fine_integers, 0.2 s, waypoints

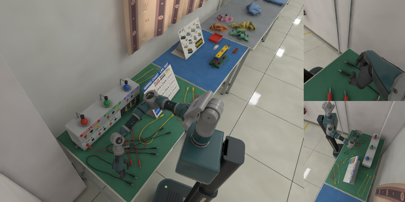R 375 92 61, -44 -3 -90, -3 100 -2, 11, tips 17 28 107, 17 66 107, 7 44 74, -10 41 66, -21 39 59. Base. Camera 135 476 1249, 19 -62 -76, -94 -35 5
37456,9229,6070,351,-26829,341,1125,1725,2849,10654,1743,6569,10746,656,4379,7443,-974,4056,6595,-2137,3902,5914,0,0,0

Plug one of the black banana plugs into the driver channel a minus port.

36586,10076,4573,-799,-26619,-304,1170,1770,2818,10639,1738,6548,10745,656,4387,7418,-988,4061,6539,-2125,3965,5889,4,-7,0
